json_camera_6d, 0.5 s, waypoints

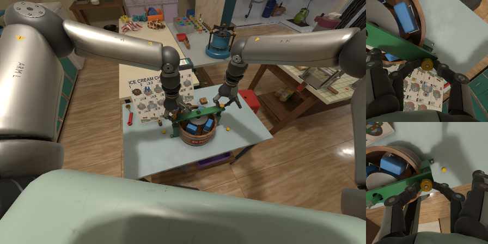R 222 -97 690, 0 55 83, 100 -3 2, 20, tips 0 -21 144, 23 93 137, 0 16 145, -23 94 136. L -45 -30 645, 1 57 82, -77 53 -36, 20, tips 0 21 144, 23 -93 137, 0 -17 146, -23 -93 137. Base. Camera 736, 0 -56 -83
{"right": {"position": [0.222, -0.097, 0.690], "rotation": [-0.035, -0.832, 0.554, 0.999, -0.030, 0.018], "gripper": 0.020, "thumb": [0.000, -0.021, 0.144], "index": [0.023, 0.093, 0.137], "middle": [0.000, 0.016, 0.145], "ring": [-0.023, 0.094, 0.136]}, "left": {"position": [-0.045, -0.030, 0.645], "rotation": [0.636, 0.634, -0.440, -0.772, 0.526, -0.357], "gripper": 0.020, "thumb": [0.000, 0.021, 0.144], "index": [0.023, -0.093, 0.137], "middle": [0.000, -0.017, 0.146], "ring": [-0.023, -0.093, 0.137]}, "base": [0.000, 0.000, 0.000]}

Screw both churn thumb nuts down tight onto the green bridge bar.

{"right": {"position": [0.221, -0.096, 0.689], "rotation": [0.818, -0.480, 0.319, 0.576, 0.680, -0.454], "gripper": 0.005, "thumb": [0.000, 0.003, 0.134], "index": [0.023, 0.079, 0.145], "middle": [0.000, -0.017, 0.127], "ring": [-0.023, 0.084, 0.142]}, "left": {"position": [-0.045, -0.031, 0.644], "rotation": [-0.291, 0.793, -0.535, -0.957, -0.238, 0.167], "gripper": 0.005, "thumb": [0.000, 0.001, 0.136], "index": [0.023, -0.079, 0.145], "middle": [0.000, 0.012, 0.131], "ring": [-0.023, -0.079, 0.145]}, "base": [0.000, 0.000, 0.000]}
